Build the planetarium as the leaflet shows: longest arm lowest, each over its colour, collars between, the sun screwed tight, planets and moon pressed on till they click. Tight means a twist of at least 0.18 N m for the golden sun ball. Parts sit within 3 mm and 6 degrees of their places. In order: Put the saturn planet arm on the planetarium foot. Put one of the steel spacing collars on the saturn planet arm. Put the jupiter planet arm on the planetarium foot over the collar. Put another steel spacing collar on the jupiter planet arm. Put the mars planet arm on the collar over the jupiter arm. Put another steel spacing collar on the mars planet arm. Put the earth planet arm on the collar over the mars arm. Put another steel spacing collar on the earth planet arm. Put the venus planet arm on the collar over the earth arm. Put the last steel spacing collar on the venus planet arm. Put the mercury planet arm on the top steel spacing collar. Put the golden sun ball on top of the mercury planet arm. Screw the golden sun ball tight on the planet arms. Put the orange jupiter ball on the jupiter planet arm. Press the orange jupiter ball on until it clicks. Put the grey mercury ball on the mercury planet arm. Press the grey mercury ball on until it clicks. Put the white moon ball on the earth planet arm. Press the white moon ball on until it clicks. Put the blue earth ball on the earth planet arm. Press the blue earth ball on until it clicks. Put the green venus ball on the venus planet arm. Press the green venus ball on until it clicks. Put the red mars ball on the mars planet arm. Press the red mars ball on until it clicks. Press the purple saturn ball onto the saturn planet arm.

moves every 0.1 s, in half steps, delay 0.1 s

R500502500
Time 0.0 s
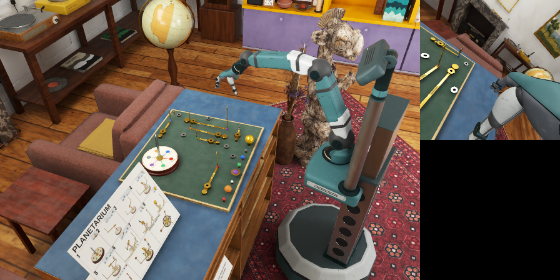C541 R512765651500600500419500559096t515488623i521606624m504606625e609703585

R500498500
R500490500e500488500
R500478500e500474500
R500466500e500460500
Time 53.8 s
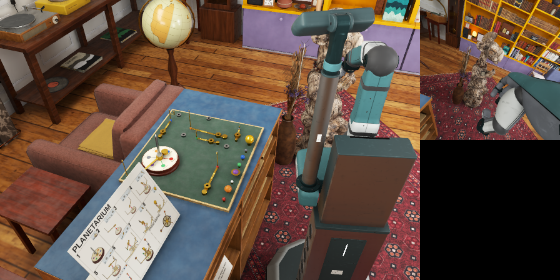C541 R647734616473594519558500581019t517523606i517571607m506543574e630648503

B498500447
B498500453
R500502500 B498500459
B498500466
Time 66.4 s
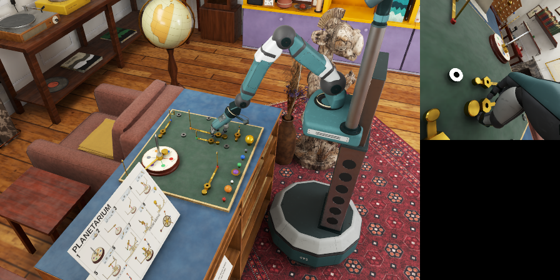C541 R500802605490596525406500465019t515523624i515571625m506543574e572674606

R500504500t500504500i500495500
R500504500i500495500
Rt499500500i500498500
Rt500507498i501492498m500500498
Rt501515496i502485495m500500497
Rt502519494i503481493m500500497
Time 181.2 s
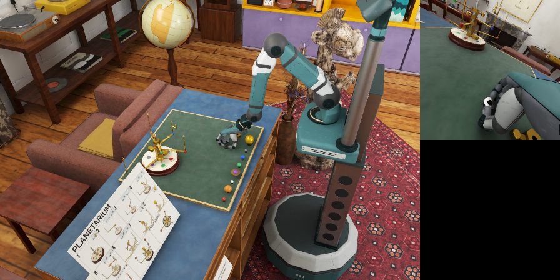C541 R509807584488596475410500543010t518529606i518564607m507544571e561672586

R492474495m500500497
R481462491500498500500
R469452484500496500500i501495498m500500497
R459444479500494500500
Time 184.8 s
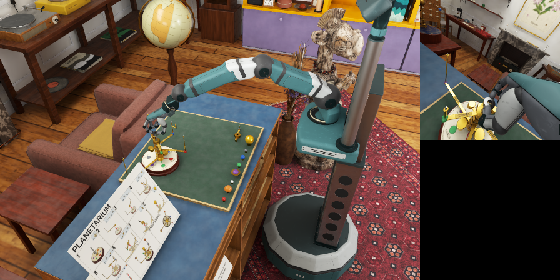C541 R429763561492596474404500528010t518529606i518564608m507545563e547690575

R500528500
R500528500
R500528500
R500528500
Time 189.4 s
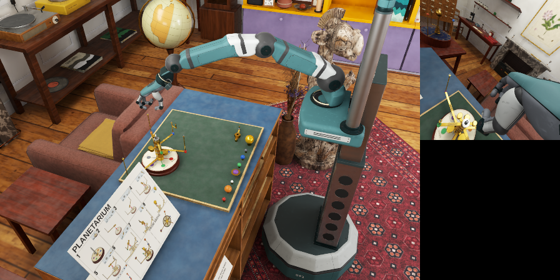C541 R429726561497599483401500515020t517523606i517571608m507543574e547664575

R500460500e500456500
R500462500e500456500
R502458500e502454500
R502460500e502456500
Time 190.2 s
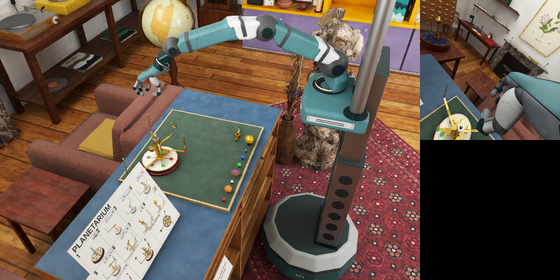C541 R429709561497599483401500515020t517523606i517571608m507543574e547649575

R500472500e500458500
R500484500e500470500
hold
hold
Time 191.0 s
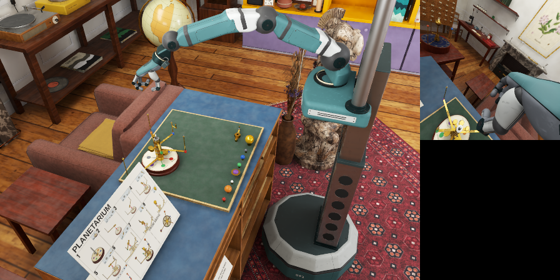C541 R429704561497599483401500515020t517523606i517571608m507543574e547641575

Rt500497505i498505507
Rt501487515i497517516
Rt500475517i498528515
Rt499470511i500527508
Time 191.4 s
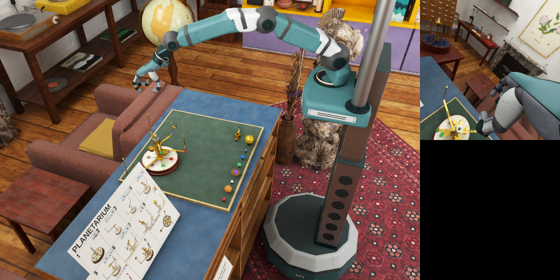C541 R429704561497599483401500515032t518516616i514583620m507543574e547641575

Rt500477503
Rt498488499i501507499
hold
hold
hold
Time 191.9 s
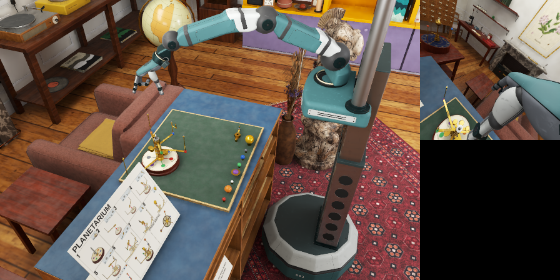C541 R429704561497599483401500515071t516488623i515605624m507543574e547641575

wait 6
R514512507500500500500t500514501i500491501
R529526516500502500500t500517501i500488501
R552544530500504500500t500515501i500487501
R573560539498508500500t500512500i500488500
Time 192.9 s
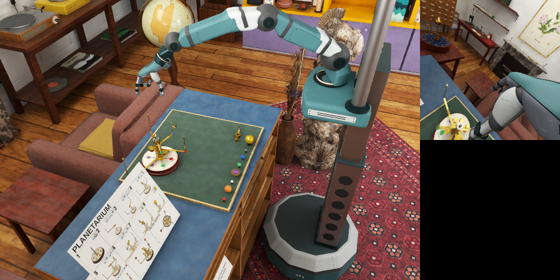C541 R433707563497599483401500516052t515502624i515595625m507543574e551635576

R587572546498510500500t500514500i500487500
R593578549496512500500t500514500i500488500
R595578549496514500500t500505500i500489500
R597578549496514500500t500502500i500495500
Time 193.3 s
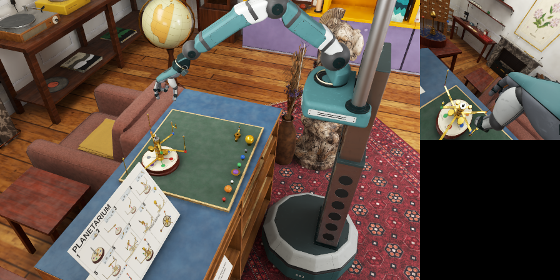C541 R451722572495598481403499523030t515516624i515580625m507543574e558626580

R597578547496514500500t500501500i500495500
R597578545494516500500t500502500i500498500
R597578543494516500500t500499500
R597578545496516502500t500504499i500495499m500500498
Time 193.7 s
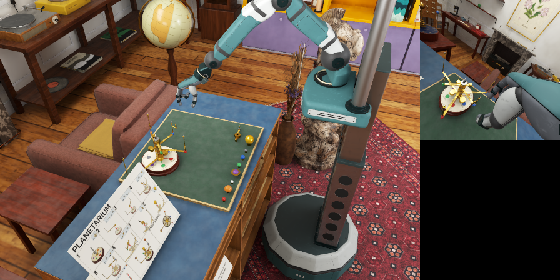C541 R471737581492597478406500534027t515517624i515575625m507543574e562622583

R597580545496516502500t500500499i500499500m499500500
R595582543496516502500t500504500i500496500m500500499
R593584541496516500500t500500501i500502501m500500501
R591586543496516500500i500502500
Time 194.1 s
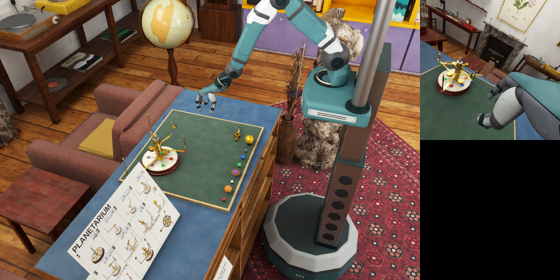C541 R491753589488596476410499544023t515519624i515572625m506543574e559625588

R591586543496518502500
R591588541498518502500
R589592540498518502500
R583592540498518500500
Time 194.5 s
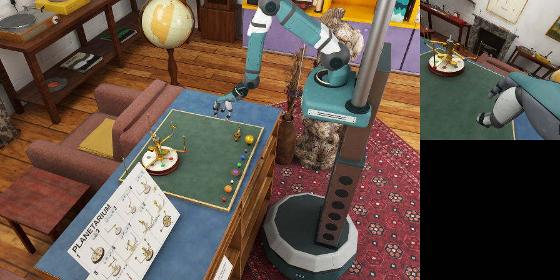C541 R509771597484596476417500555025t515519625i515574625m506543574e551637596

R574588535498516500500
R560578528500514500500
R541560519
R523544514500506500500
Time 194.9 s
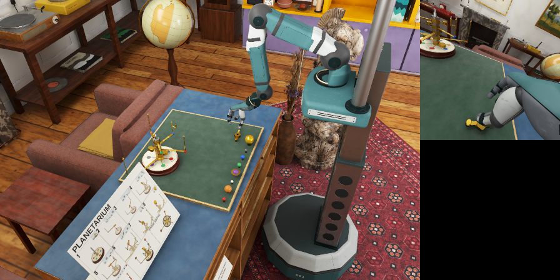C541 R522786603481595476422500563025t515519625i515574625m506543574e545651603

R510524507
hold
hold
hold
hold
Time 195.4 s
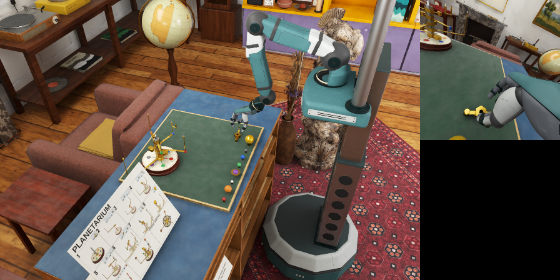C541 R525792604480595477424500565025t515519625i515574625m506543574e544657606

R500514500
R500526500
R500538502
R498542502
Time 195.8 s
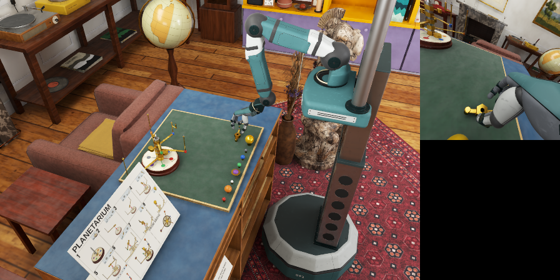C541 R525795604480595477424500565025t515519625i515574625m506543574e543660606

R500538500
R500528500t500506499i500496500
R500518500
Rt500506500i500496500
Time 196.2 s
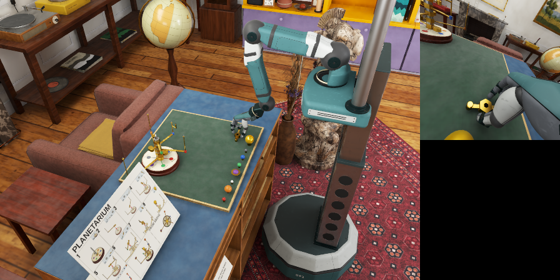C541 R525802604480595477424500565020t515523624i515572625m506543574e541668606

R500506500i500496500
Rt500503500i500496500
Rt500504500i500496500
Rt500505500i500496500
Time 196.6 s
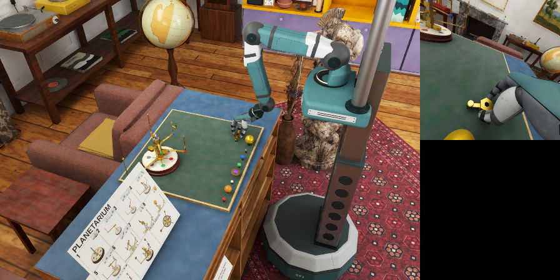C541 R525802604480595477424500565014t515526624i515568625m506543574e541668606

Rt500499500i499500500
Rt500506498i500493498m500500499
R500502502502498500500t501514496i502486496m500500497
R498502502508488495500t501520494i503481494
R494502502515476489500m500500497
R492500501523464484500i503482494m500500497
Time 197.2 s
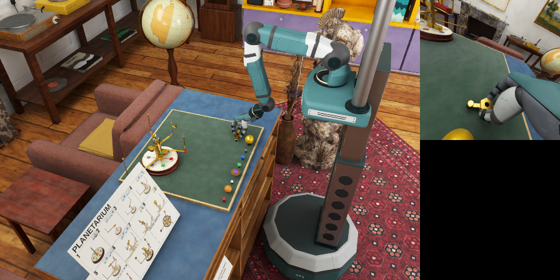C541 R525802604482596478422500563011t515528624i515566625m507543572e541668606

R492500501529456484500m500500497
R492502501531452484500m500500497
R492502499533450486500m500500497
R492502499535448490500
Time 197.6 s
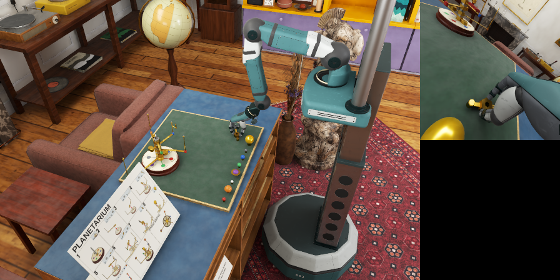C541 R524802606499600497406500533011t515529624i516566625m507543568e541663604

R494502500536450495500t502518494m500500497
R496504502536450497500
R498504500538452499500
R498504500538452503500m500501498
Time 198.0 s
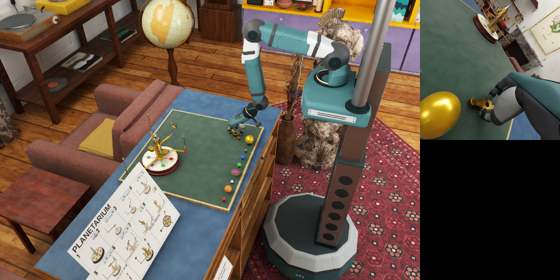C541 R522802607499597523400500498011t516529624i516566625m507543565e540664602

R498506502542454507500
R500506502543456511500
R500508502543460515500
R502508502545464519500
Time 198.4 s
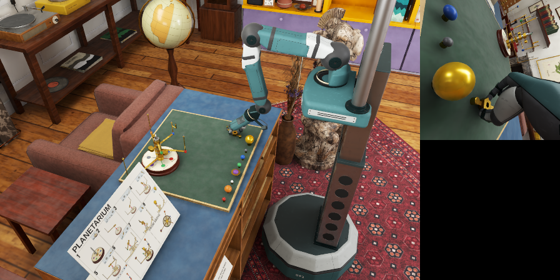C541 R522802608485588545405500469011t516529624i516566625m507544563e539669600

R502510502545468521500
R502508502537476519500
R502508502527484516500
R500506502513492511500
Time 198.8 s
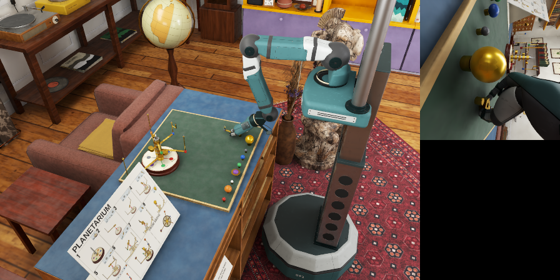C541 R521802609461567564415501447011t516529624i516566625m507544563e537682599

R500502502506498504500
R500486502
R498470500500500500500
R490460493500498500500
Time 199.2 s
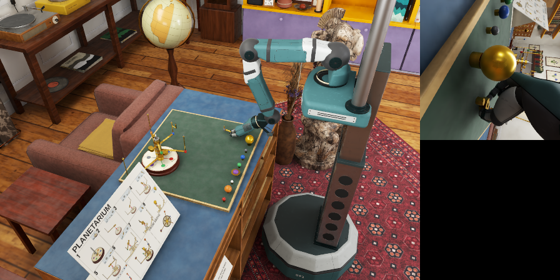C541 R521801609458563565416500445011t516529624i516566625m507544563e537681599

R479458486500496500500
R456450477500492500500
R438440467500488500500
R427432461500488500500
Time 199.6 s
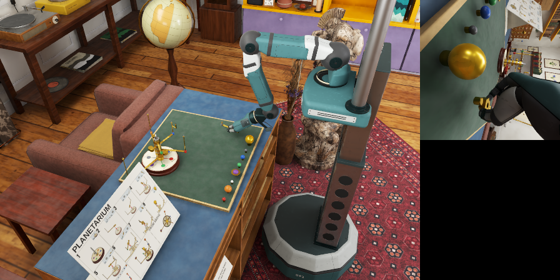C541 R514791605455563563419500442011t516529624i516566625m507544563e538668594

R425432459498488500500
R423434456498488500500
R423434456500488500500
R421434458500490500500
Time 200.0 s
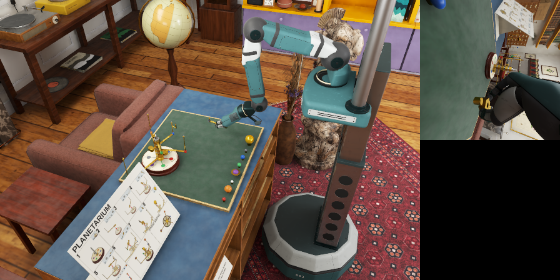C541 R498776597450563559424500435011t516529624i516566625m507544563e542651586

R419436458498490498500
R419438458498492498500
R417440456498492500500
R417442456498492500500
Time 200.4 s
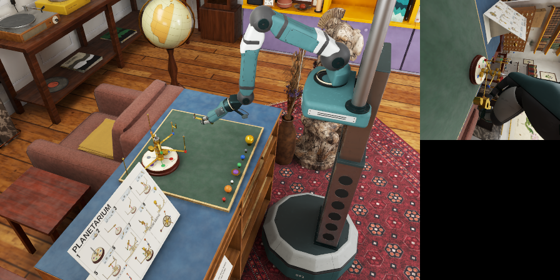C541 R481763589447564555429501430011t516529624i516566625m507544563e547640581

R415444456498492498500
R413448454498494498500
R411452454496494498500
R409460451496494498500
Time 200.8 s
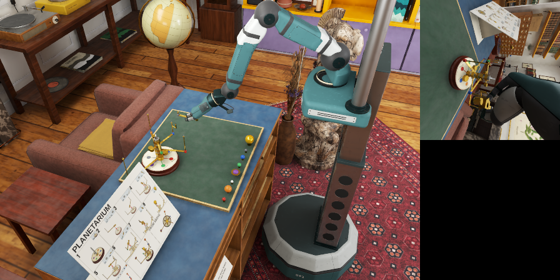C541 R463752580445566552432501426011t516529624i516566625m507544563e550637577

R407468449496494498500
R406484447496494498500t503518495m500501499
R406500443496494498500
R416524444496496498500
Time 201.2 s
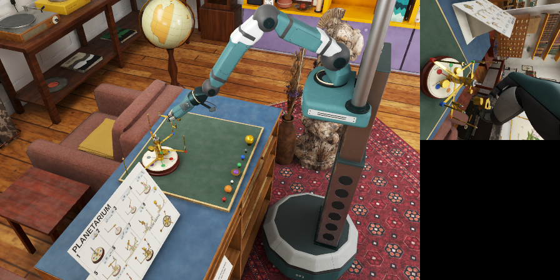C541 R446746571445568548435501424011t516529624i516566625m507545563e547640574

R430542447496496498500
R455548461498496498500
R476542476
R493526487
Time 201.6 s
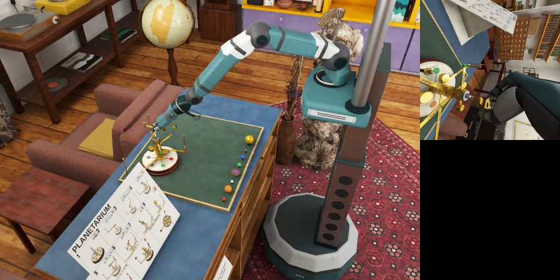C541 R431754561445570546437501422012t517529624i516566625m507545562e540657570

hold
hold
hold
R504506500505496508500
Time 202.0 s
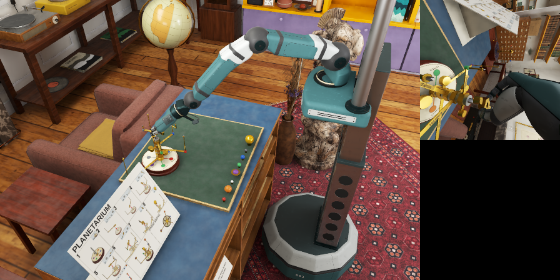C541 R430756560444570545437500422012t517529624i516566625m507545562e540658569

R506508498511492515500
R504512498511492513500
R502514500507494509500
R500516502504498506500
